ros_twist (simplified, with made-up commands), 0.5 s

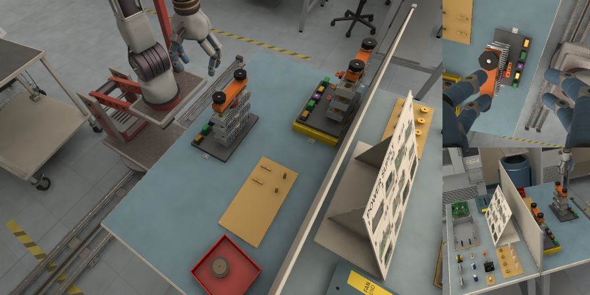R 655 -90 346, 0 0 -100, -96 -27 0, 72, tips 19 -44 146, 18 44 146, -18 44 146, -18 -44 146. Camera 1057 -511 766, -37 44 -82, 83 56 -8

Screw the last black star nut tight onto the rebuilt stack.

finished: true
